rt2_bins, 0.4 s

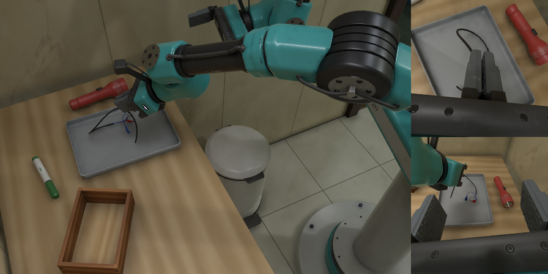R 621 -255 243, 98 13 -13, 16 -95 26, 94. L 817 -172 138, 77 -25 -58, -31 -95 0, 2. Camera 735 524 862, -10 -61 -78, -99 16 0

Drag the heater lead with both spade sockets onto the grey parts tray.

0 128 128 128 128 128 128 0 123 143 78 128 130 128 255
